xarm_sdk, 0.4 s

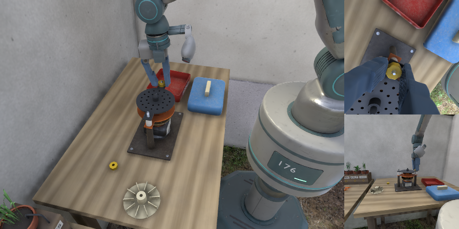R 186 -474 169, -6 11 -99, -50 86 12, 24. Base. Camera 711 -124 620, -61 -38 -69, -52 85 0
arm.set_servo_cartesian([186.5, -473.5, 169.2, 173.0, 0.2, -149.5])
arm.set_gripper_position(225)
base.move(0.0, 0.0, 0.0)

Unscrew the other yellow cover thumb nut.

arm.set_servo_cartesian([181.2, -481.9, 169.0, 172.9, 0.3, -97.2])
arm.set_gripper_position(0)
base.move(0.0, -0.1, 0.0)
